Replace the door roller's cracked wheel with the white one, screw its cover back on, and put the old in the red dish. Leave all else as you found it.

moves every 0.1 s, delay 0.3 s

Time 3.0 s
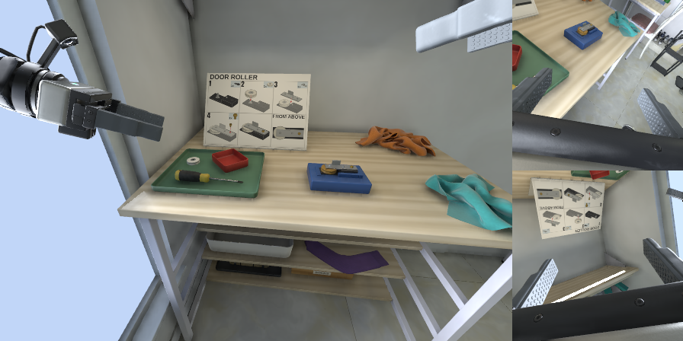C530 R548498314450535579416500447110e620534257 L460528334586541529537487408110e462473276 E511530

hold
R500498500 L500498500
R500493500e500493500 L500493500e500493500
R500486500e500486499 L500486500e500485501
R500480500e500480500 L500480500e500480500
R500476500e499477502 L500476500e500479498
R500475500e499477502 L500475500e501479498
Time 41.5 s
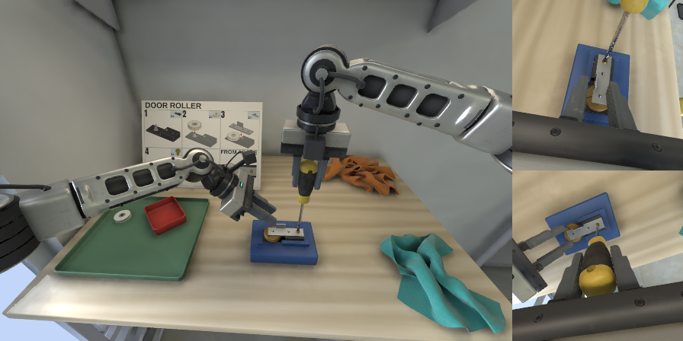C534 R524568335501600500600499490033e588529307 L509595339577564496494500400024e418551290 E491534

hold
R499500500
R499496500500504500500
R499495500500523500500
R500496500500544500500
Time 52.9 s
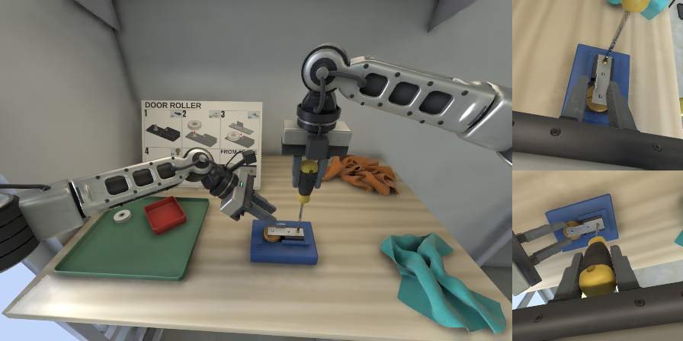C534 R524567335501600500600499493033e589528307 L509594339577564496494500400024e418551290 E491534

R500499500500553500500
R500500500500555501500
R500500500500555500500
R501500500500555500500e501495499
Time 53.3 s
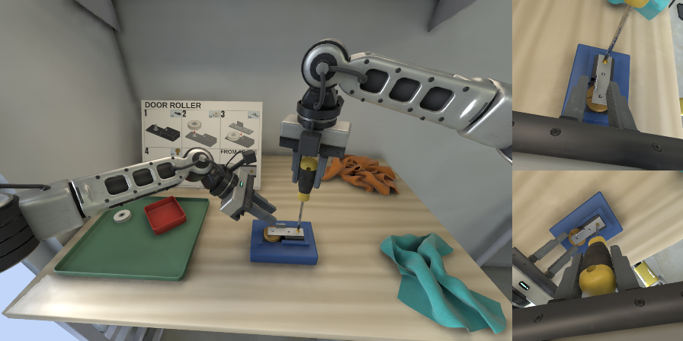C534 R524566335501600500587499451033e588527307 L509594339577564496494500400024e418551290 E491534

R500499500500556500500
R500499500501556500500
R500500500500555500500
R500500500500555501500
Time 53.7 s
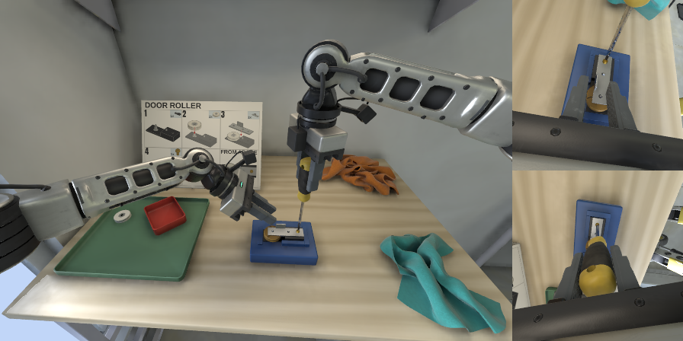C534 R524566335501600499512499401033e589526306 L509595339577564496494500400024e418551290 E491534

R500500500500556501500e502495498
R501500499500556500500
R500500500500555500500
R500500500500555500500
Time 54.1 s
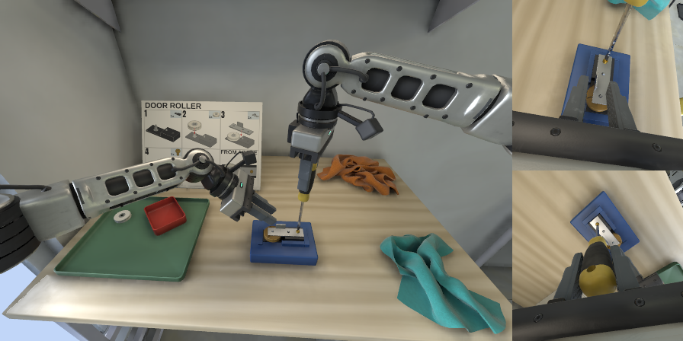C534 R524566335500600499442499418033e589525306 L509595339577564496494500400024e418551290 E491534

R500500500500556500500
R500499499500556500500e501493498
R500499500500555500500
R500500500500555500500
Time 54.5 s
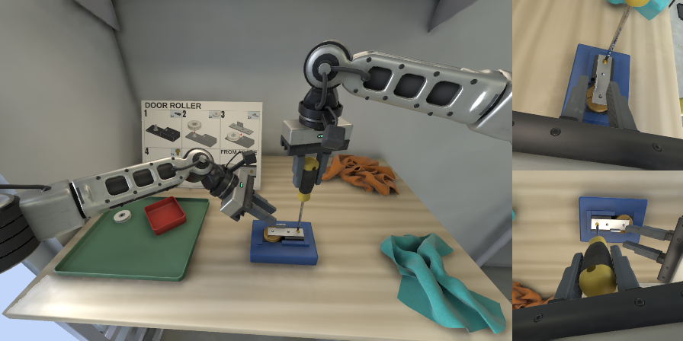C534 R524566335499600500400499499033e589523305 L509595339577564496494500400024e418551290 E491534

R500500500500556500500
R500500500500556500500
R500500500500555500500
R500500500500553500500e499494499
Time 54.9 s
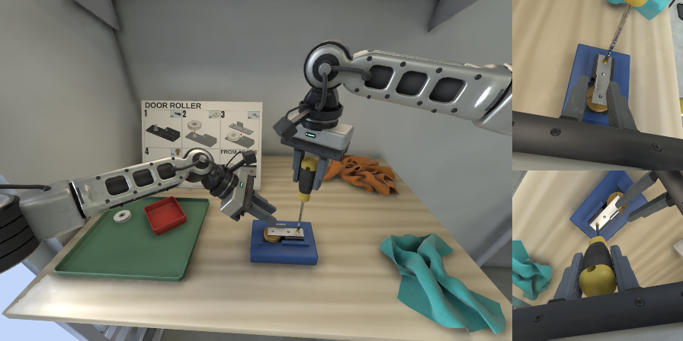C534 R524566335500600500432500573033e590521305 L509595339577564496494500400024e418551290 E491534

R499504500500540500500
R499508500500524500500
R500507499500505500500
R501504500500486500500
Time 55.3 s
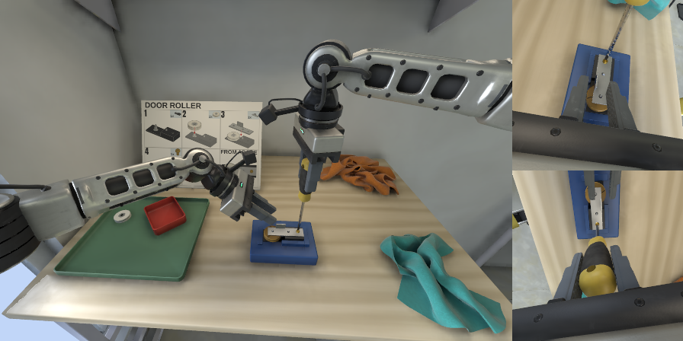C534 R524566335500600501494499600033e590519305 L509595339577564496494500400024e418551290 E491534

R501504500499466500500
R501504500499451500500
R501504500499445500500
R501504500499443500500e502505500
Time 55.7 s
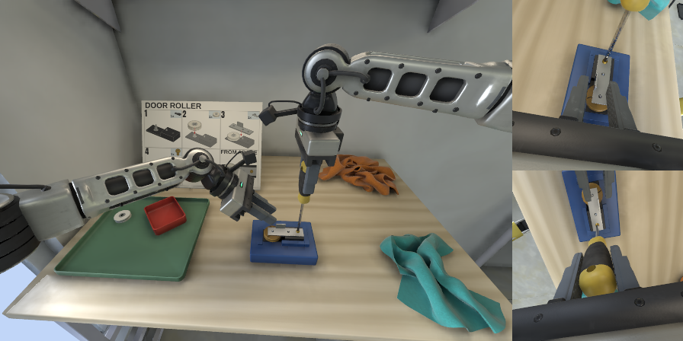C534 R524567335500600501491499600033e590519305 L509595339577564496494500400024e418551290 E491534

R500504500500443500500e501503500
R500504500500443500500e500504501
R500504500500443500500e500505501
R501504500500443500500
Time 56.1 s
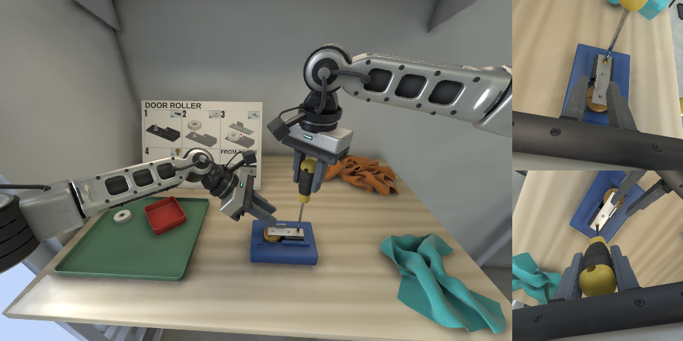C534 R524567335499600500416499554033e590521305 L509595339577564496494500400024e418551290 E491534

R501504500500443500500
R500504501499444500500
R500504501499444499500
R500504500500443500500
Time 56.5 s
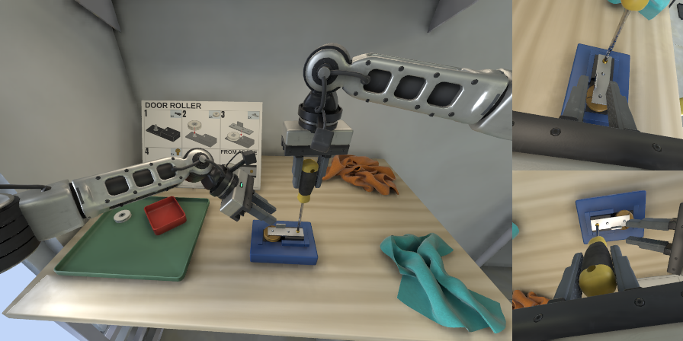C534 R524567335499600500404499474033e590523306 L509595339577564496494500400024e418551290 E491534

R501504500500443500500
R500504500500443500500e501503500
R500504501500443500500e501503500
R500504501500443500500e499503501
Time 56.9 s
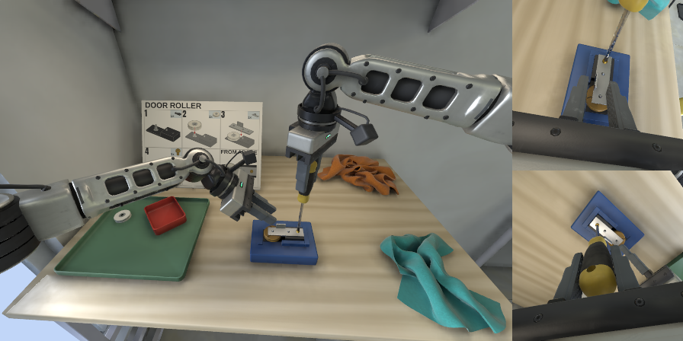C534 R524567335500600500455500411033e589525306 L509595339577564496494500400024e418551290 E491534

R500504501500443500500e499504501
R500504500500443500500e499504501
R500504500500443500500e499504501
R500504500500443500500
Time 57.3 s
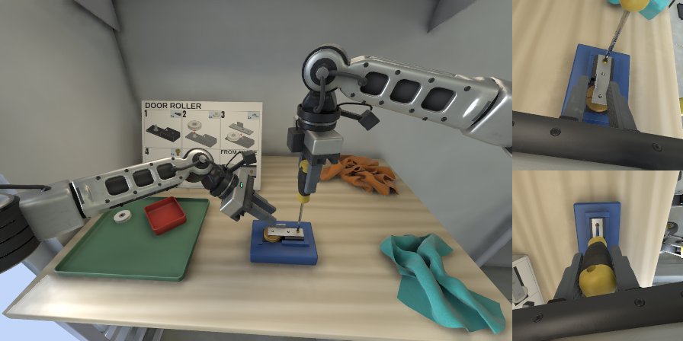C534 R524567335500600500536500407033e589526306 L509595339577564496494500400024e418551290 E491534

R500504500500443500500
R500504500500447500500
R500504500500467500500
R500504501499487500500
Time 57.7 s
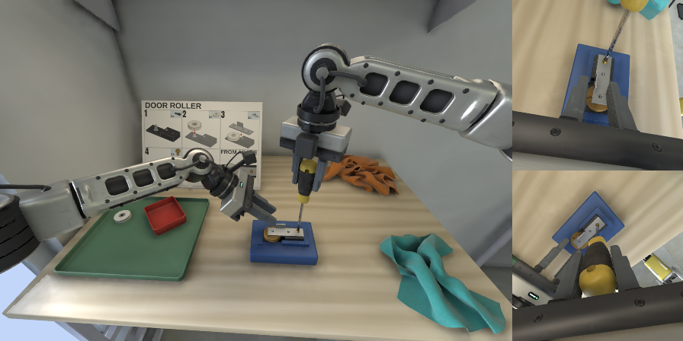C534 R524567335501600500589500455033e589527307 L509595339577564496494500400024e418551290 E491534

hold
R500504500500499500500
hold
hold
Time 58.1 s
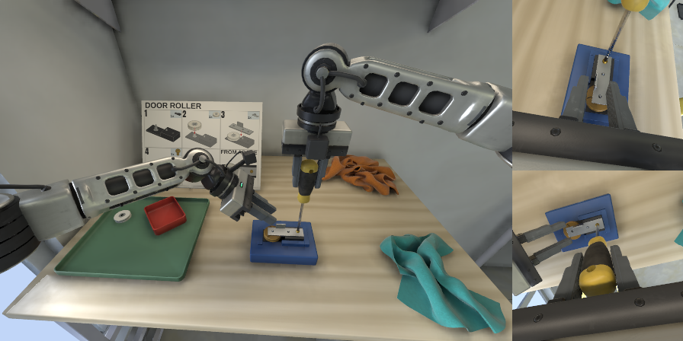C534 R524567336501600500600499493033e588528307 L509595339577564496494500400024e418551290 E491534

R500500500
R500496500500503500500
R500495500500523500500
R500496500500544500500
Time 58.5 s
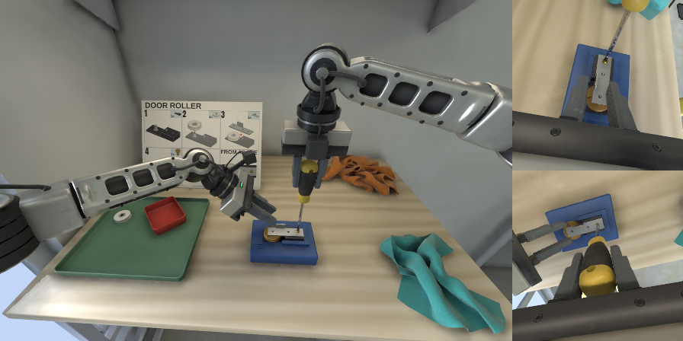C534 R524567335501600500600499493033e589528307 L509595339577564496494500400024e418551290 E491534

R500499500500553500500e500494499
R500500501500555500500
R500500501500555501500
R500500500500555501500
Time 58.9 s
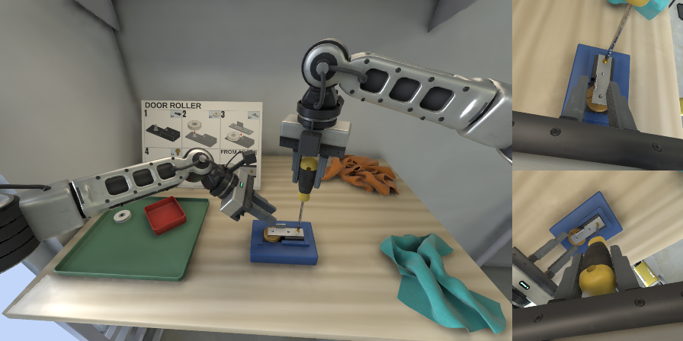C534 R524566335501600500587499451033e588527307 L509595339577564496494500400024e418551290 E491534

R501500499500556500500
R500500499500556500500
R500500500500555500500e500493499
R500499500500555500500
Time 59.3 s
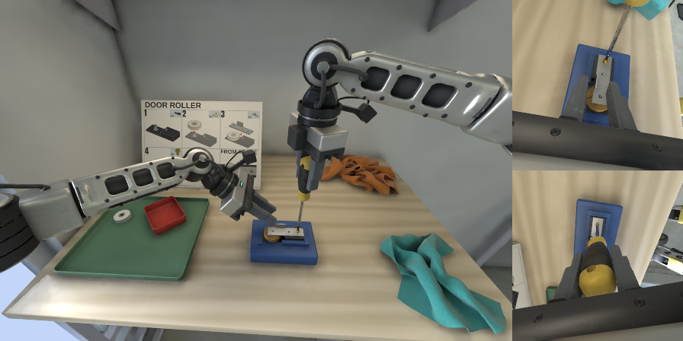C534 R524566335500600499512499401033e589525306 L509594339577564496494500400024e418551290 E491534

R500499500501556500500
R500500500500556500500
R501500500500555500500
R500500500500555500500
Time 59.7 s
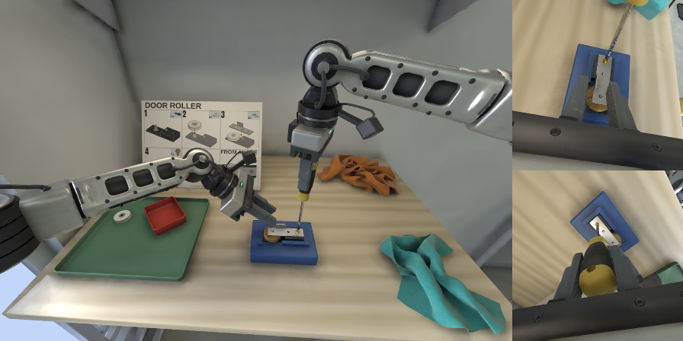C534 R524566335500600500434500425033e589523306 L509595339577564496494500400024e418551290 E491534

R500500500500556500500
R500500500500556500500e501493498
R500500500500555500500
R500499499500555500500
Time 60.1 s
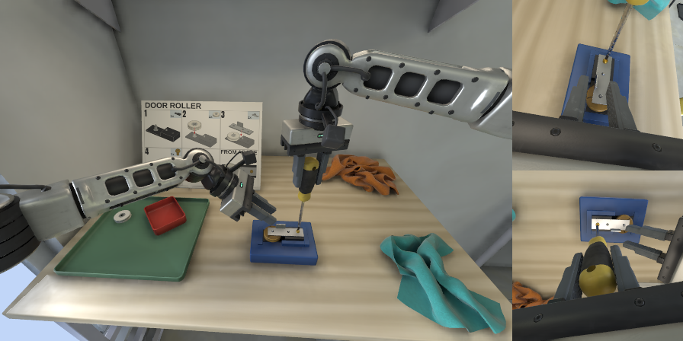C534 R524566335500600500400500499033e589522305 L509595339577564496494500400024e418551290 E491534

R500499500500556500500
R500500500500556500500
R499500500500555500500
R499500500500553500500e500493498
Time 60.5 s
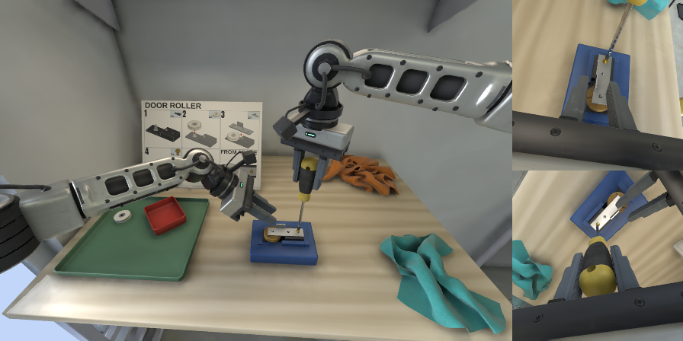C534 R524566335500600500432500573033e590520305 L509595339577564496494500400024e418551290 E491534

R500504500500541500500
R500508500500524500500
R500506500500504500500
R500504500500486500500
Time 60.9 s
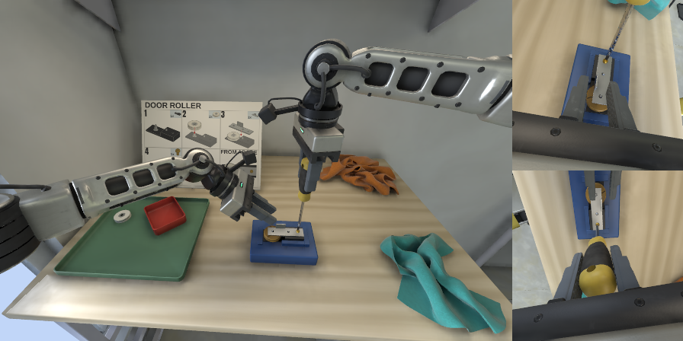C534 R524567335500600500500500600033e589518304 L509595339577564496494500400024e418551290 E491534

R500504500500466500500
R501504500500451500500
R501504500499445500500
R501504500499443500500
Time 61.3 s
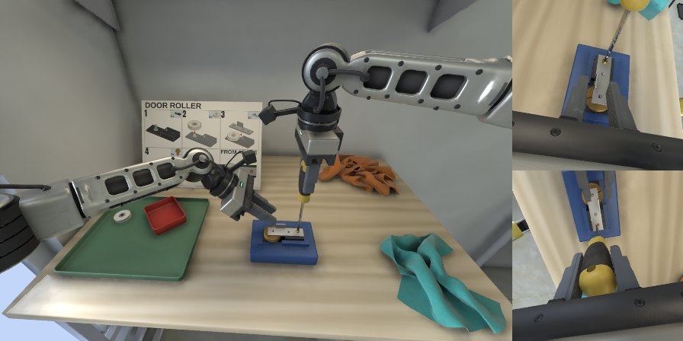C534 R524567335500600501483499599033e589518305 L509595339577564496494500400024e418551290 E491534

R500504500500443500500e502504500
R501504500500443500500e501503500
R500504500500443500500
R500504500499443500500
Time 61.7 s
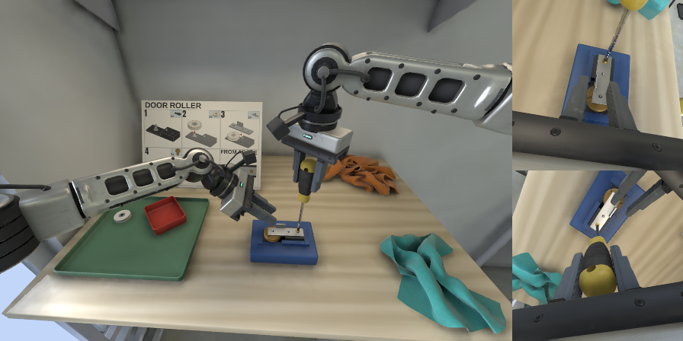C534 R524567335500600500416499554033e590521305 L509595339577564496494500400024e418551290 E491534

R500504500499443500500
R501504500500443500500
R501504500500443500500
R500504501499444500500e499502501
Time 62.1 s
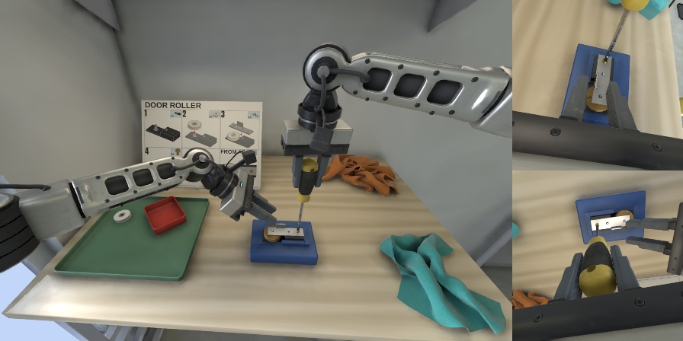C534 R524567335500600500403500474033e589522306 L509594339577564496494500400024e418551290 E491534

R500504501499444500500
R500504500500443500500
R500504500500443500500
R500504500500443500500
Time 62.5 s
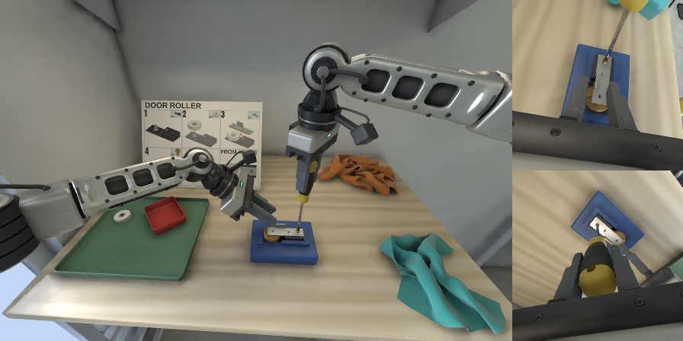C534 R524567336500600499454499411033e589524306 L509595339577564496494500400024e418551290 E491534

R500504500500443500500
R500504500500443500500
R500504500500443500500
R500504500500443500500e500501500
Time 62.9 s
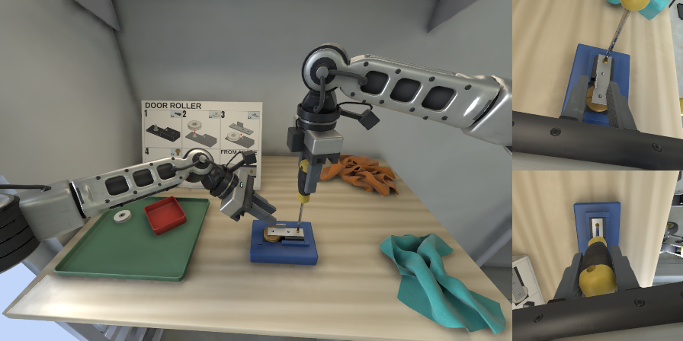C534 R524567335500600500536500407033e589526306 L509595339577564496494500400024e418551290 E491534

R500504501500443500500
R500504501500447500500
R500504500500466500500
hold
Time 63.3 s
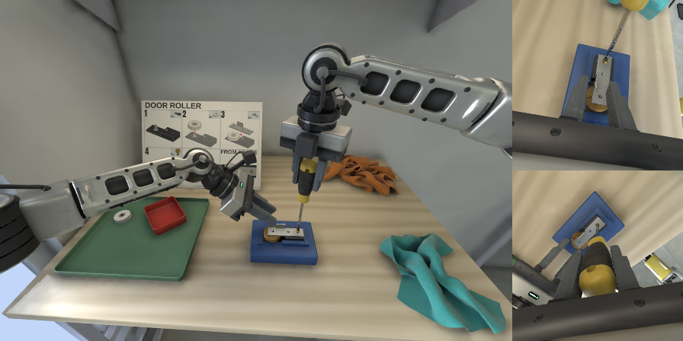C534 R524567335500600500593500464033e589526307 L509595339577564496494500400024e418551290 E491534

R500504500500497500500
hold
hold
R500500500
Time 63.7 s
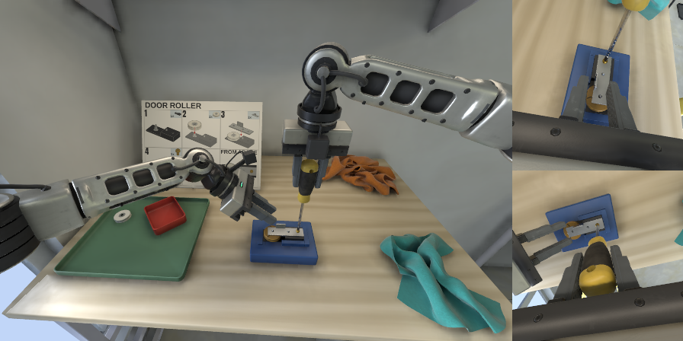C534 R524567335500600500600500493033e589527307 L509595339577564496494500400024e418551290 E491534

R500496501500503500500
R500495501500522500500
R500496500500544500500
R500499500500554500500
R500500500500555500500e501496499
R500500500500555500500
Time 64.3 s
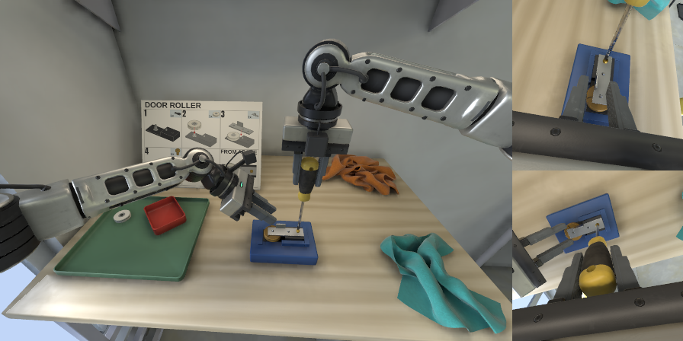C534 R524566335501600500595500470033e589526307 L509595339577564496494500400024e418551290 E491534

R500500500500555500500
R500500500500555500500
R500500500500556500500e502494498
R500500499501556500500
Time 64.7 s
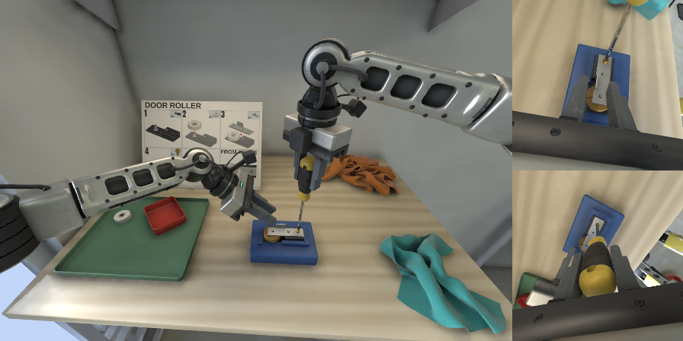C534 R524566335501600500542499409033e589525306 L509595339577564496494500400024e418551290 E491534

R500499500501555500500
R500500500500555501500
R500500500500556501500
R501499499500556500500
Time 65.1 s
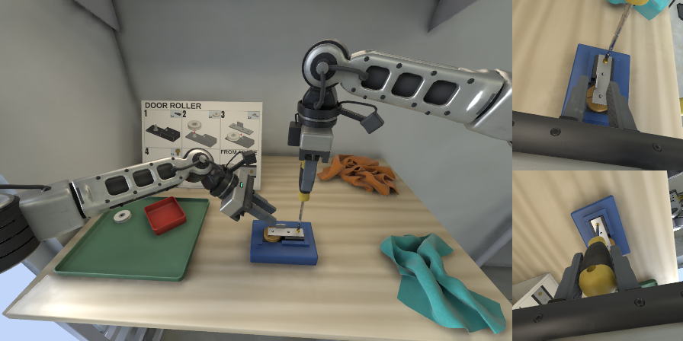C534 R524566335500600499470500405033e589523306 L509595339577564496494500400024e418551290 E491534

R500499499500555500500e501493498
R500500500500555500500
R500500500500556500500
R500500500500556500500
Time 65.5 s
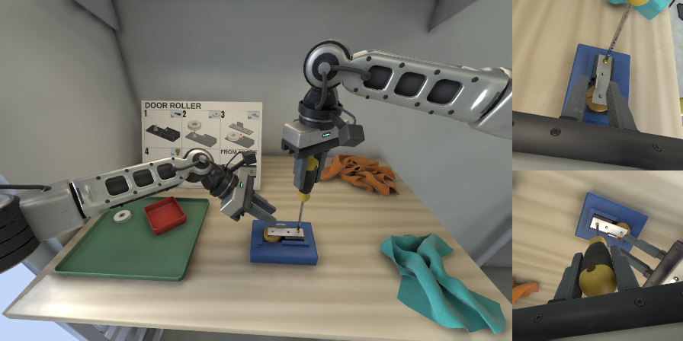C534 R524566335500600500405499468033e590521305 L509595339577564496494500400024e418551290 E491534

R500500500500555500500
R500500500500555500500e500493498
R499500500500556500500
R499499500500556500500
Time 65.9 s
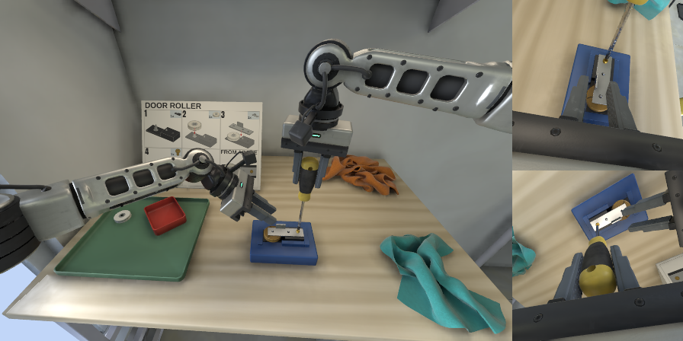C534 R524566335500600500413500549033e590520305 L509595339577564496494500400024e418551290 E491534

R500500500500553500500
R500504500500540501500
R500508500500524500500
R500507500500504500500
